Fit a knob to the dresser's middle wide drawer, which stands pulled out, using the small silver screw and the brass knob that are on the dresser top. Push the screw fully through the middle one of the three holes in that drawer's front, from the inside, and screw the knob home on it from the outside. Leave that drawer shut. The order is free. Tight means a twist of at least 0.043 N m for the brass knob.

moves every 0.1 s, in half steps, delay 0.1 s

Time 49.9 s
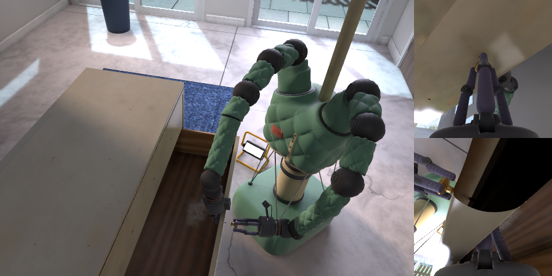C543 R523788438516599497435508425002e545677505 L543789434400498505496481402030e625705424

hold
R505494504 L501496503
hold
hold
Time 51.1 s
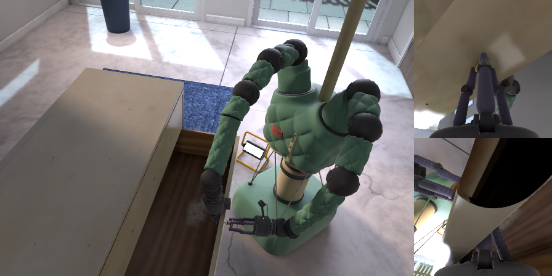C543 R523788438515599496434507425002e545677505 L538789435400498505496481402030e621706426

hold
R504496501
hold
hold
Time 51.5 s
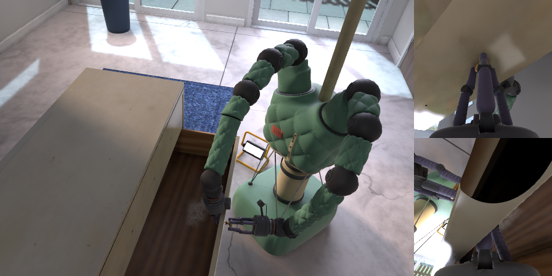C543 R523788438515599497435508425002e545677505 L538789435400498505496481402030e621706426

hold
L497496501480500504500
L497496501458502508500
L497496501433502513500
L497496501416500515500
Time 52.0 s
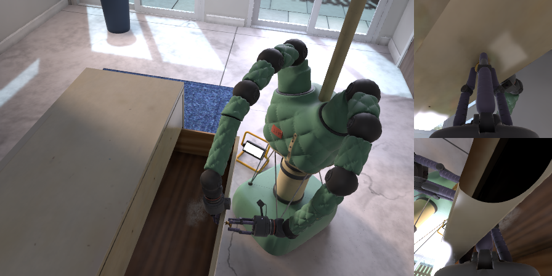C543 R523787438515599497435508425002e545677505 L537789435400496505496469405030e621707427

L499498502398500518500
L499498502385500520500
L499496502374500521500
L497496501372500521500
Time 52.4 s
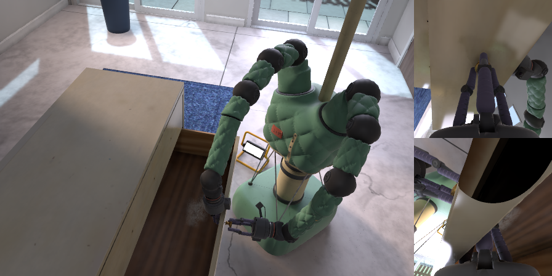C543 R523788438515599496434508425002e545677505 L537789435401489510502423436030e622711429

L497496503369500522500
L497496501369500522500
L497498501369500522500
L497498501369500522500
